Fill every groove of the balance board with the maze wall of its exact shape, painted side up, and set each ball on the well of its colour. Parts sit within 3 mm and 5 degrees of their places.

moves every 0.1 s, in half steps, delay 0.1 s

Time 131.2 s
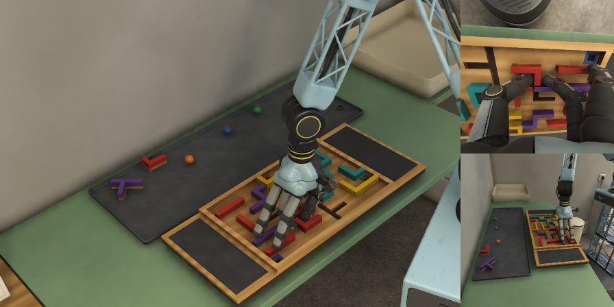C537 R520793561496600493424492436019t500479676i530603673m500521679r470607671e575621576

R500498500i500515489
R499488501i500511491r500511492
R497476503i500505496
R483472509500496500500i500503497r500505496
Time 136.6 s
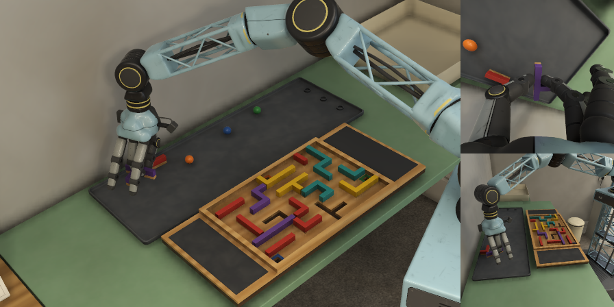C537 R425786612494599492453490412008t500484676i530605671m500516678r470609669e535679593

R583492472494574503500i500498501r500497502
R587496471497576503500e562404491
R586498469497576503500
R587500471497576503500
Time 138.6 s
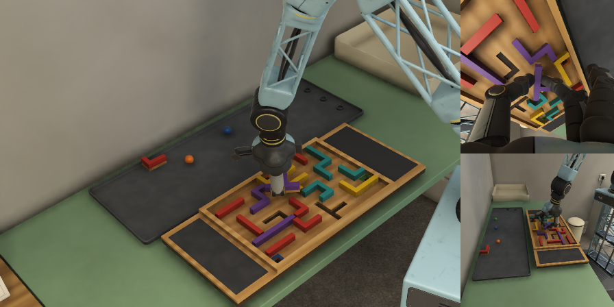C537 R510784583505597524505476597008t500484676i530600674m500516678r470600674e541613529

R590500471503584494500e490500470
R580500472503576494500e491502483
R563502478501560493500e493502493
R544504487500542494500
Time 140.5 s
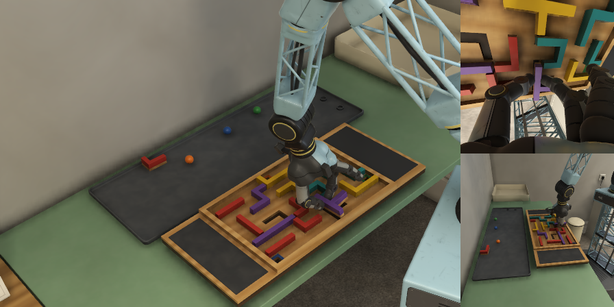C537 R535790574527596512572472564008t500484676i530600674m500516678r470600674e534617526

R496508504
R493502504
R494502503
R496504499499500501500
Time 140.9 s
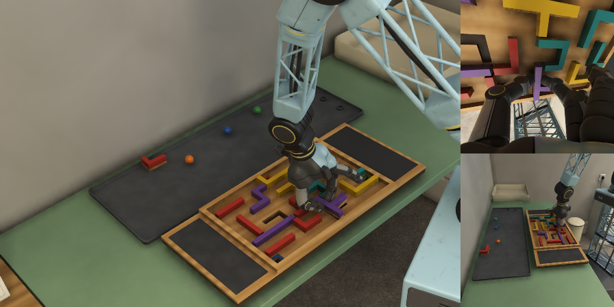C537 R535792575527596512572472564008t500484676i530600674m500516678r470600674e533618527

R500502500497500509500
R504502501493500516500
R507502504490500521500
R509504506489500523500t500504498m500493497e562480566
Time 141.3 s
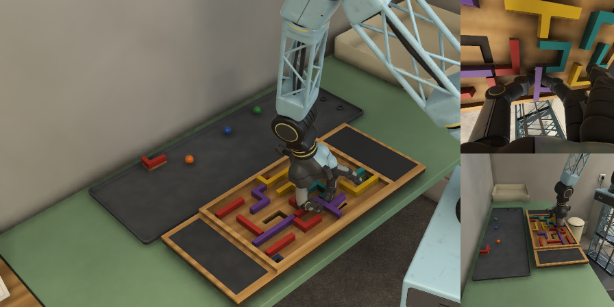C537 R534792575522597510573477565008t500484676i530600674m500516678r470600674e536617531

R507502504493500518500t500502499m500497499e550486552
R504500501494500511500t500499500m500501500e536492535
R501500501497500506500
Rt500499500
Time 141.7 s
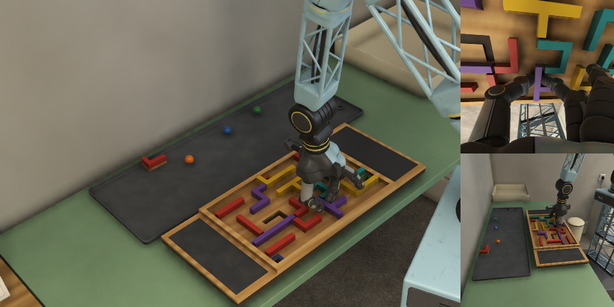C537 R535793575509599505575490566010t500484676i530600674m500517678r470600674e546614541

Rt500499500m500501500
Rt500497500m500502500
Rt500496500m500504500
Rt500496500i500506497m500502500r500506497
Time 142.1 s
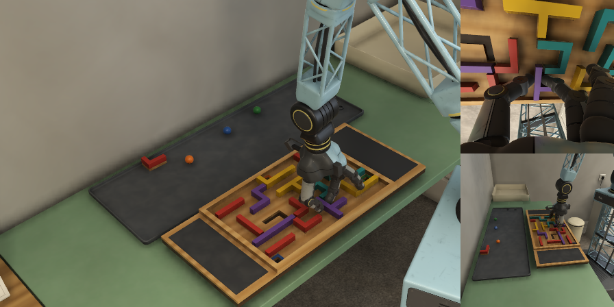C537 R535793576508600504575491565013t500482676i530600674m500519678r470600674e547614542

Ri500514492r500515491
Ri500515491m500499500r500514491
Ri500511493r500509493
R500488500i500505496r500505496
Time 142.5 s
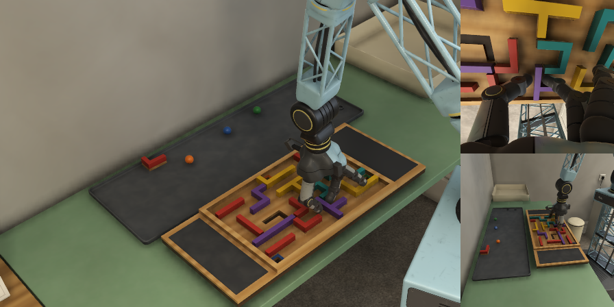C537 R535793576508600504575491565019t500479676i530612667m500521678r470613667e547614542

R497476500500498500500r500501499
R483470509500486500500i500504497r500502498
R465476519499472499500i500506495r500505496
R435486535497452497500t500499500i500506495m500501500e497506511
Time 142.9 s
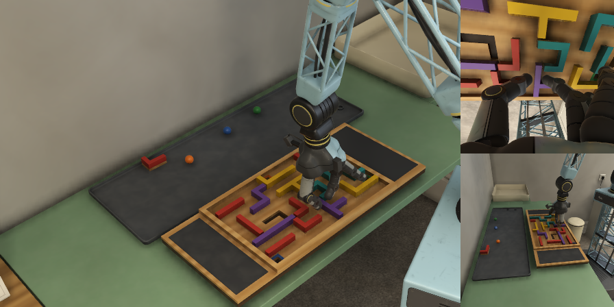C537 R534789576508600505572491568018t500478676i530618663m500520678r470611668e549611540

R413496546499434496500r500515488e486518526
R396500555500422497500i500505496
R388502561500416497500r500509492
R386500562500414497500
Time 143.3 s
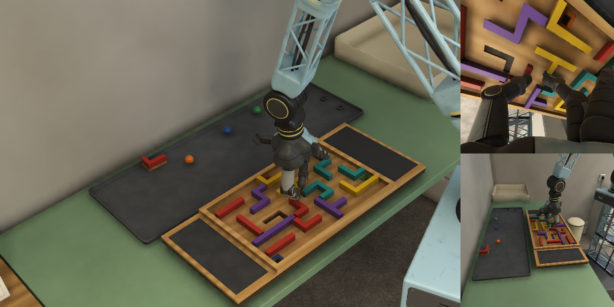C537 R518787585508599507536490593020t500477676i530621660m500521678r470621660e547614544

R385500561500412497500
R385500561501412499500r500503497
R385500561503412497500
R386500562504412499500e491550561
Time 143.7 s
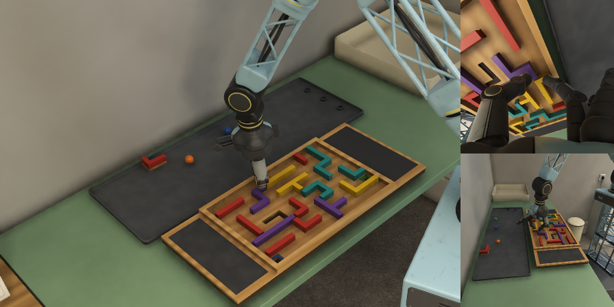C537 R494787598505599511474491596020t500477676i530625657m500521678r470622659e543622554

R386500562503412500500
R388500564503412500500
R385500564504414501500
R388502561504416501500
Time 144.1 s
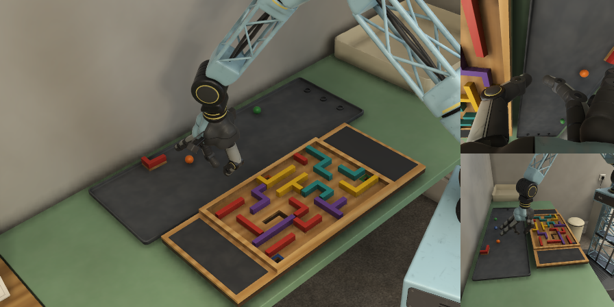C537 R470787611500599514422491561020t500477676i530625657m500521678r470622659e541634567

R393500558504418501500
R399500555504420504500
R402500555504424504500
R406502554504428504500
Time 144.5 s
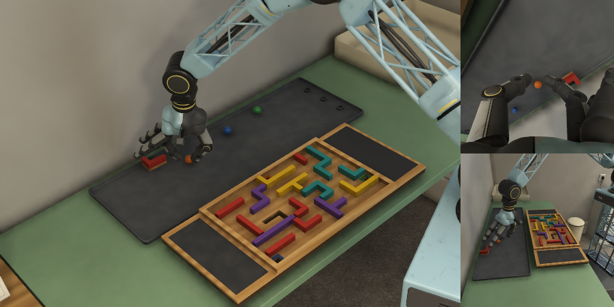C537 R447787623491599514401490506020t500477676i530625657m500521678r470622659e540649580

R409506551504430504500e489598551
R413508546503434506500
R426518542501442504500
R438530532501454504500
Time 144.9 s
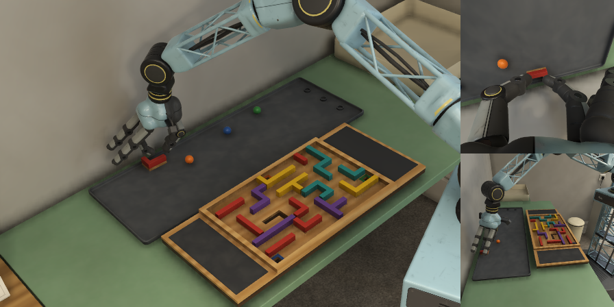C537 R429788634484598509410489457020t500477676i530625657m500521678r470622659e537670590

R461532518503472503500
R480524509503488503500
R496510501501496501500
R500506500
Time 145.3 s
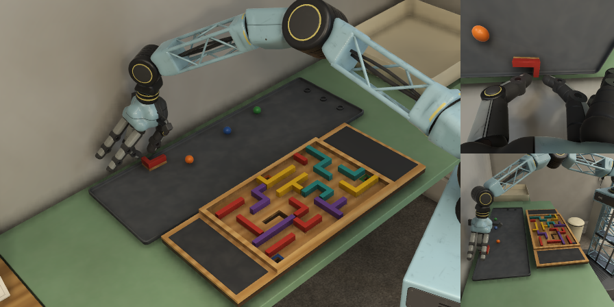C537 R419793639481598506423489438020t500477676i530625657m500521678r470622659e532684592

hold
hold
hold
hold
R500508500
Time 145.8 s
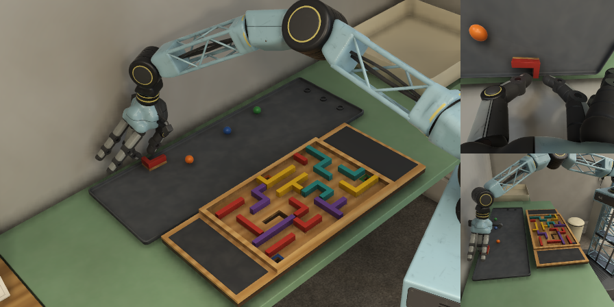C537 R419794639481598506423489437020t500477676i530625657m500521678r470622659e532685592

R500518500500502500500
R500526500
R500524500t500503500m500498500r500502498
R500518500t500506500m500494500
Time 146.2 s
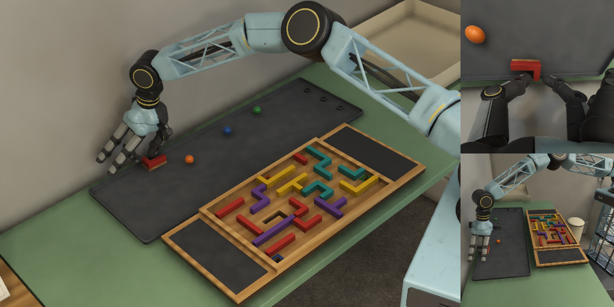C537 R419797639481598506422489438020t500477676i530625657m500521678r470622659e531687592

R499512499
Rt500506500m500494500
Rt500503500m500494500
Rt500503499i500499501m500495498
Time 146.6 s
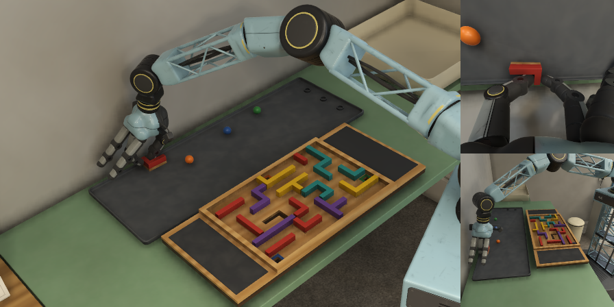C537 R419800639481598506422489438010t500482676i530625657m500516679r470621660e531688592

Rt500505497i500495504m500491496r500499501
Ri500493506m500492496r500495504
Rt500507497i500493506m500491496r500493505
R501498499501502501500t500507498i500492506m500491497r500494505
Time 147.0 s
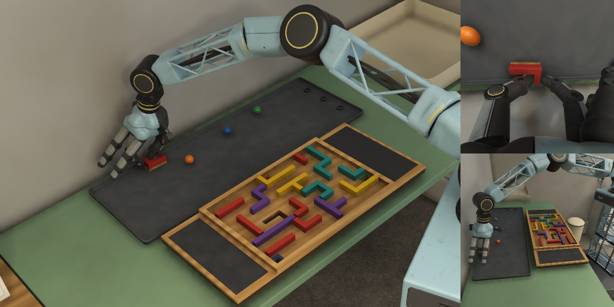C537 R419800639481598506422489438008t500483676i530619661m500515678r470618663e531688592

R508486494501510501500i500492506r500493505
R518470487501518501500i500493505r500493505
R532448476500530503500i500493504r500496503e533422501
R545434465500542503500i500495503r500497502e537398491
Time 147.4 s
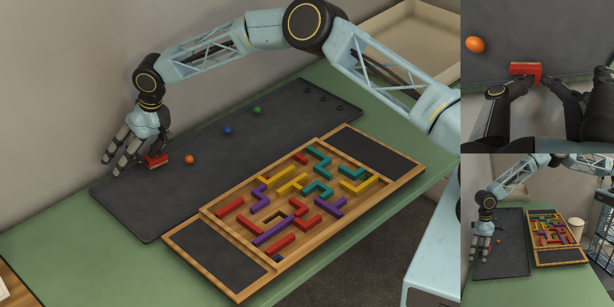C537 R422796637480598509417488445008t500483676i530611668m500515679r470610669e532683591

R555436458501552501500i500495503e528386471
R562450451503558500500i500495503r500500499
R564466448503562500500r500499500
R566478450503566500500r500498501
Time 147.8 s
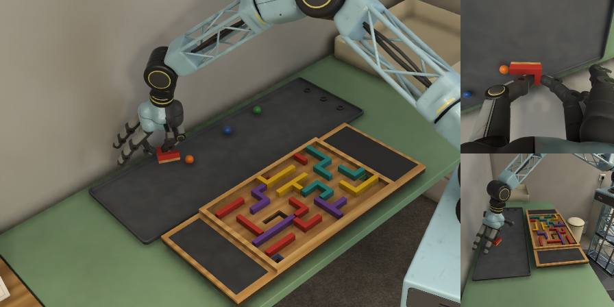C537 R433785628483597517403487480008t500483676i530604672m500515679r470608670e538660586

R567492448503566500500i500498501r500494503
R567500445503568500500
R571500444504570499500
R573498442504574499500i500498501r500497501
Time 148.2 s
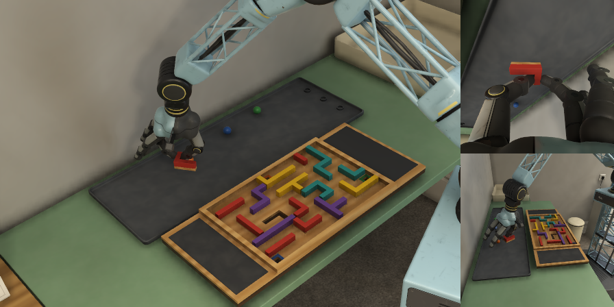C537 R447783618492596526405485527008t500484676i530602673m500515679r470602673e536642570

R577500438504578496500e475462425
R580500435504582496500e478470431
R583502435504584496500e479476438
R583500435504584493500
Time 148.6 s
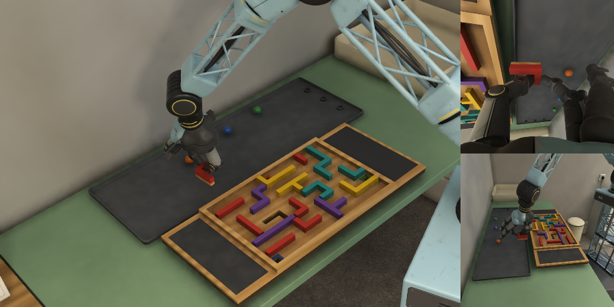C537 R464782605508595529434484573008t500484676i530600674m500515679r470600673e531633554

R581500437503584491500
R581502437501584493500
R583502438501582493500
R583500438501582493500
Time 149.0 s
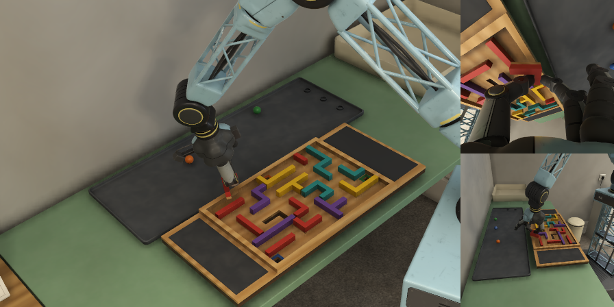C537 R482783592526594520487483598008t500484676i530600674m500515679r470600673e529629544

R583500438500584492500e510488493
R583502438498582493500e516488504
R578502442496578493500
R570500448497570494500
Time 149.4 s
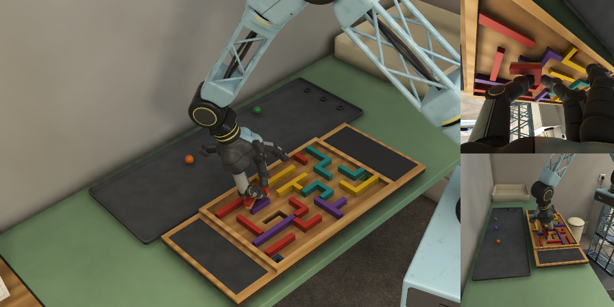C537 R499783579536593502542482589008t500484676i530600674m500515679r470600673e531625541

R555500461497556494500
R536502471496538496500
R518506484497520497500
R506510494
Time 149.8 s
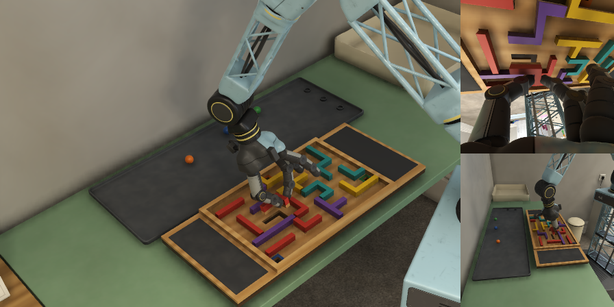C537 R510783571537592487571481568008t500484676i530600674m500515679r470600673e535622541

hold
hold
hold
hold
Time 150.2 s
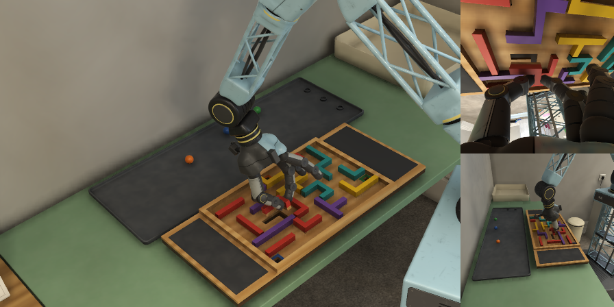C537 R510784571537592487571481568008t500484676i530600674m500515679r470600673e534623542

R500500500
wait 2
R499510501
R499522501500502500500
R500524503
R501520501
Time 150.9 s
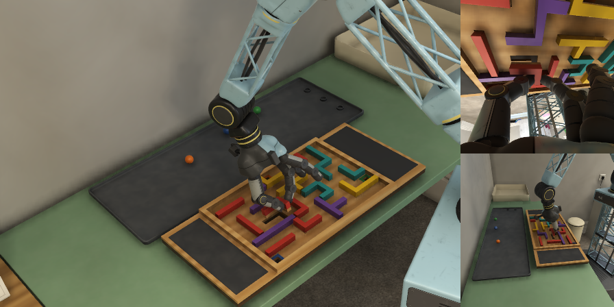C537 R510786571537592486571481567008t500484676i530600674m500515679r470600673e533624543

R503514500
R501512499
R497508497
R494504497
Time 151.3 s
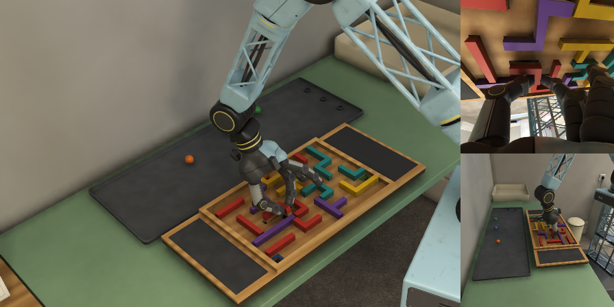C537 R510789571537592486572481567008t500484676i530600674m500515679r470600673e531627544

R493502499
R494504503501500501500
R500506500503500508500
R506506497507500515500
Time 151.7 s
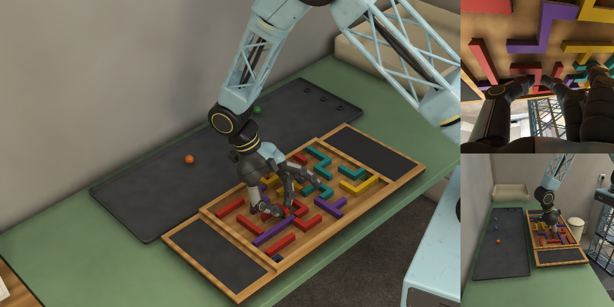C537 R509790571537592487572481567008t500484676i530600674m500515679r470600673e530627544

R508506494512500522500
R508508494513500524500t500504499m500492497
R507506496509500517500t500501500m500497499
R504504499504500510500t500500499m500501500
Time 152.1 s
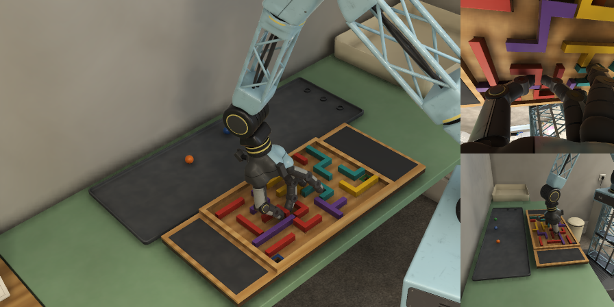C537 R510792570524597493574486566008t500484676i530600674m500516679r470600673e535622542

Rt500500499
R500500500501500501500t500499500m500501500
R500500500t500499500
Rt500496500m500503500
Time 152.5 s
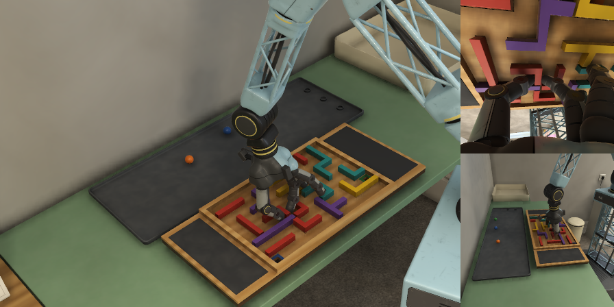C537 R511793570520598495574488566011t500483676i530600674m500518679r470600673e536621541

Rt500494500i500506496m500504499r500508496
Ri500511493m500502499r500516490
Ri500518488r500518488
Ri500517488m500499500r500515489
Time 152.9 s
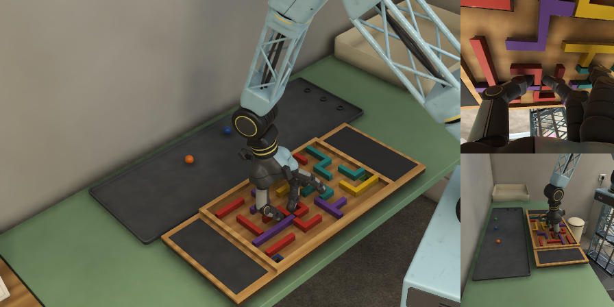C537 R511793570520598495574488566018t500479676i530605671m500521678r470607670e536621541

R500498500t500498500r500510493
R499488501i500507494r500506495
R497476503500496500500t500499500r500503498
R487470516501484501500t500501500r500502499
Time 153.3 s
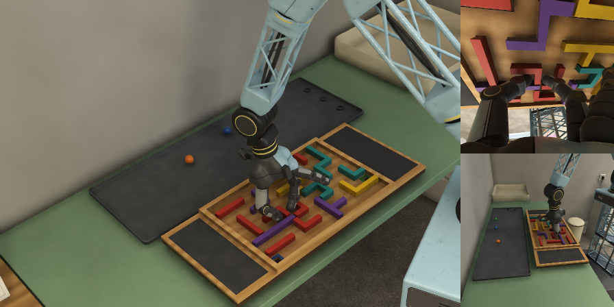C537 R511792570520598495574488566020t500477676i530622659m500520678r470623658e537620541

R475476529501470501500t500499500m500502500e514494505
R455488549500452503500t500496500m500505500e503506520
R441496566501436504500t500494500i500501500m500506500e496516530
R430500577503424506500r500502498
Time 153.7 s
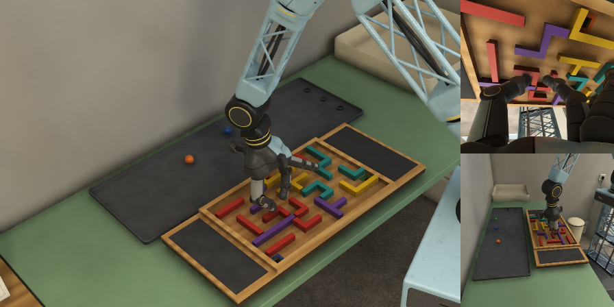C537 R505787576519598500560488580022t500476676i530624657m500522678r470623658e539619542

R425502583502418507500
R423500587500414508500
R425500589499414507500
R425500589499414507500
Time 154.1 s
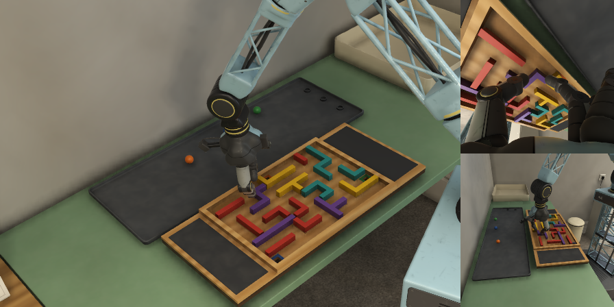C537 R490787593513599510507489599031t500471676i530625657m500526678r470623659e539624551

R423502587497416509500
R426500584497418509500e532546590
R430500583496420507500
R432500582496422507500
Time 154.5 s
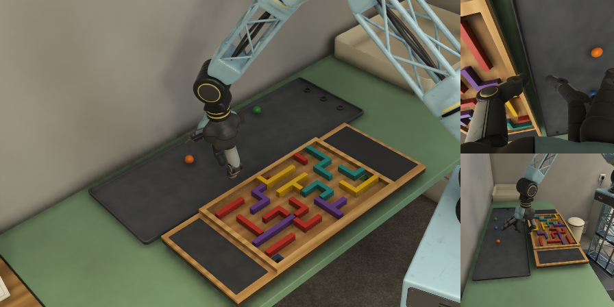C537 R475787611502599512449491586031t500471676i530625657m500526678r470623659e543633567

R430500580494424506500
R433502577496426504500
R433506577496428504500
R439514569496436504500
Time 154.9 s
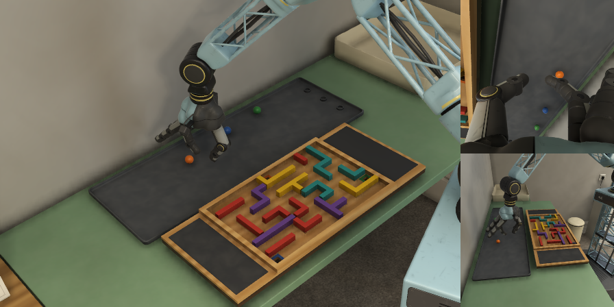C537 R460787627494600507412492546031t500471676i530625657m500526678r470623659e548647585

R453524554497448503500
R471530536499464501500
R483526517499482501500
R492516506
